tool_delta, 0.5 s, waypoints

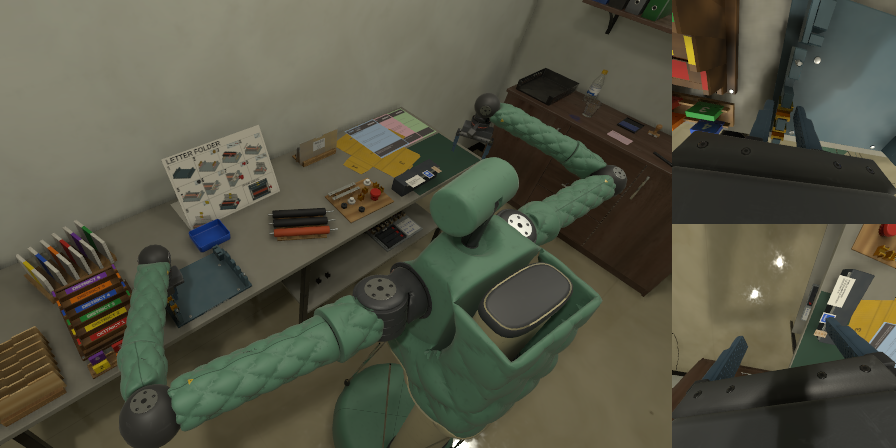R 616 943 1334, 0 100 0, -92 0 38, 110. L -439 1191 747, 0 100 0, 77 0 64, 29. Base. Camera 2052, 7 72 69, 100 -9 0

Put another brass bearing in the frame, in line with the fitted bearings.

R501500500 L502559431500501523500
